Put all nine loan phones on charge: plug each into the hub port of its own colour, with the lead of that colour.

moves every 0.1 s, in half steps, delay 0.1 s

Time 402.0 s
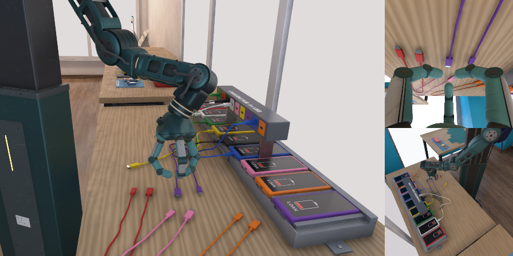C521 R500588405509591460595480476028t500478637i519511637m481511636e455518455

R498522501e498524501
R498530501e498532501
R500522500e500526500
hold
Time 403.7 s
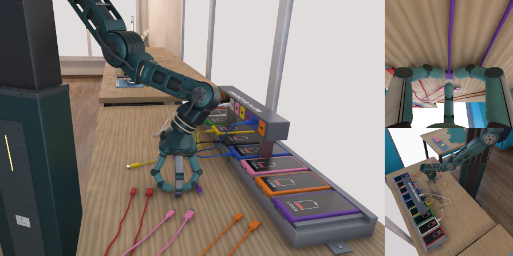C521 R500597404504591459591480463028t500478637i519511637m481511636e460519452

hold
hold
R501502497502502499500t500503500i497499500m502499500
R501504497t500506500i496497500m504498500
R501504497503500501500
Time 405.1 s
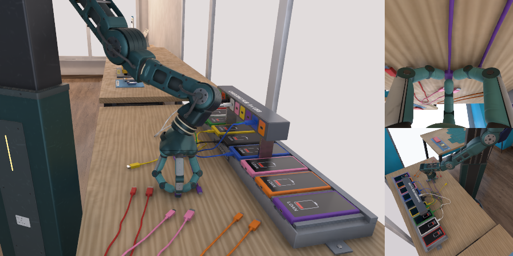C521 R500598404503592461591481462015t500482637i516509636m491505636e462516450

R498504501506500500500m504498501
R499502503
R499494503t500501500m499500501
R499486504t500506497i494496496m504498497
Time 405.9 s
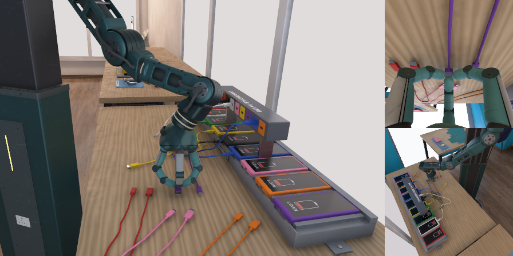C521 R500593404504593464591482462009t500483637i515509636m503498627e460518451

R500494500
hold
hold
hold
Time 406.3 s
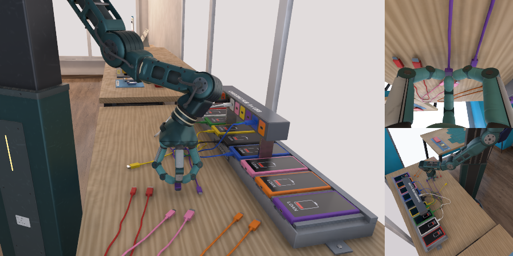C521 R500592404503593464591482462007t500483637i515509636m499501632e459519451

R500510500
R499520498
R500524500
R500520500
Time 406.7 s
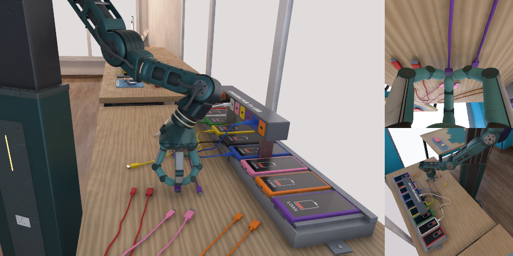C521 R500594404503593464591482462008t500483637i515509636m499501632e461517450

R500514500
R500508500
hold
hold
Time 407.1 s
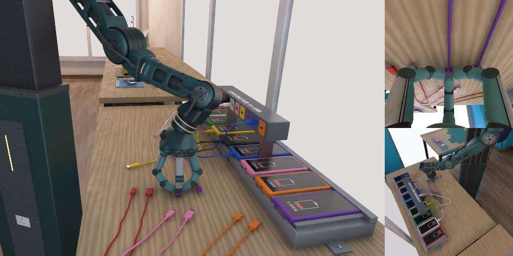C521 R500597404503593464591482462008t500483637i515509636m499501632e462516450

hold
R500502500t500503498i496498498
R500504500t500500501i499500500
Rt500499500i501500500m499501500
R500504500t500498500i502501500m498501500
Rt500497500i503502500m497502500
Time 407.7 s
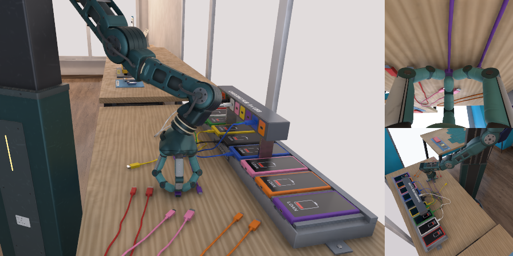C521 R500597404503593464591482462008t500482637i515509637m498501632e462516449

Rt500497500i503502500m497502500
Ri502501500m495503502
Rt500500499i499500500m493504503
Rt500505500i497498500m498501505
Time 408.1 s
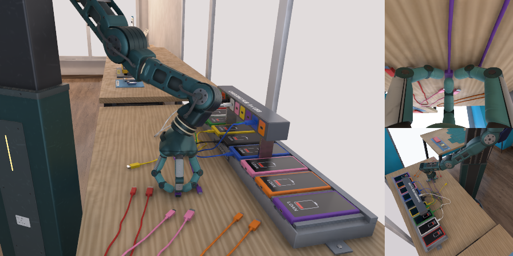C521 R500598404503593464591482462016t500479637i518511637m494503633e462516449

R500502500t500507500i496497500m501499504
R501504502500502500500i495497500m502499502
Rt500501499i495497500m504498501
Rt500503498i497498498m502499499
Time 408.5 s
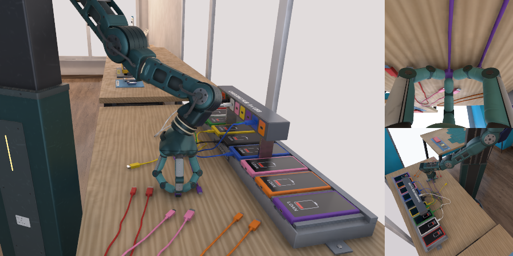C521 R500597404503593464590482461012t500483638i515509637m493504636e462515449

R501508502t500508494i491495493m507496494
Rt500512492i487492489m511494491
Rt500513491i485491488m510494492
Ri485491488m507496494
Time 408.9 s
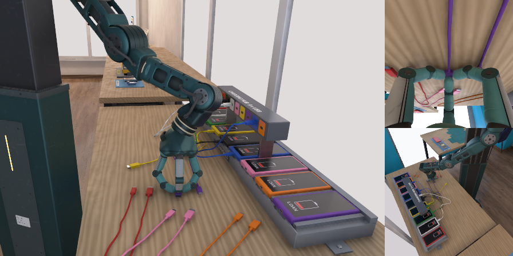C521 R500598404503593464590482461007t500483637i515509637m500500630e463515449

Rm503498498
Rm501500500
hold
R501502502
R501500502
R501492502
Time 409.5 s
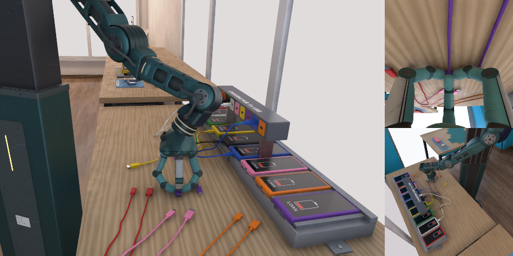C521 R500598404503593464590482461010t500483637i515509637m505497627e463515449

R500482500
R500474500t500509494i489493491m496502503
R498474501t500506496i493495495m493504506
R498478501
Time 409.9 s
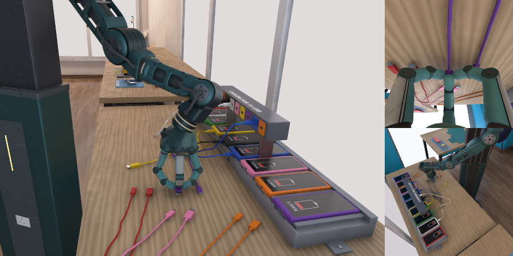C521 R501594404503593464590482461009t500483637i515509637m503498628e460518451

R498488501m496502503
R500494500
Rt500507495i491495493m501499498
Rt500508495i490494492m503498498
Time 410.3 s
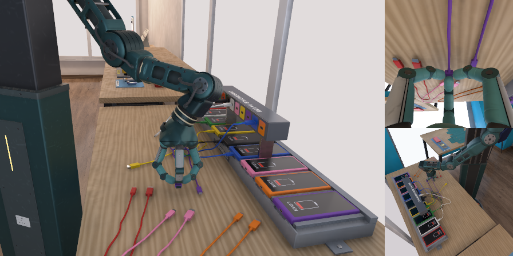C521 R500592404503593464590482461007t500483637i515509637m499501632e460519451

Ri491495493m501499499
R500498500498500501500t500507496m500500501
R499490504489492498500i490494493m499500501
R500478513479480495500t500508495
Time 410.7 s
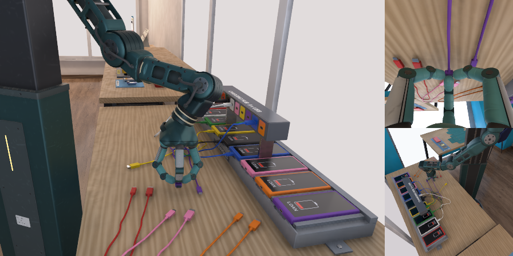C521 R500591404503593463590482462007t500483637i515509637m500500631e458520453

R498464524473464490500i489494492m501499499
R499452528473452488500i490494492m500500499
R497446533477442489500t500509494i488493491m502499498
R499442534484434491500t500511493i486492489m503498497
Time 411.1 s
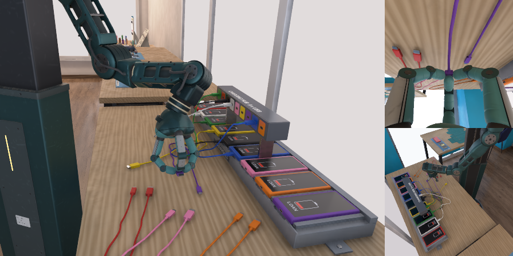C521 R501583409522584451595471492007t500483637i515509637m501500630e443533465

R505438545492430496500t500512492i484491487m505497496
R512436553498430501500t500514490i483490485m505497495
R517434562502430506500t500515489i481489483m505497495
R520436563503430508500i480489483
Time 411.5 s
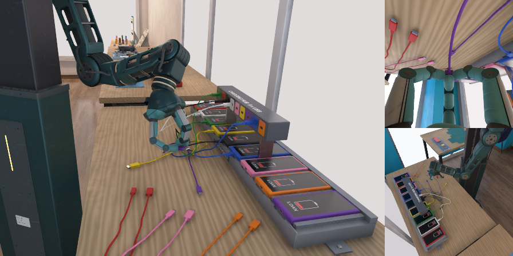C521 R503570419545582464587469539011t500483637i515509637m505497626e434537471

R529440564503432509500m502499499
R539446563503436509500
R550456559502444512500t500514490i481489484m499501502
R560466555500454513500t500511493i486492489m495503505
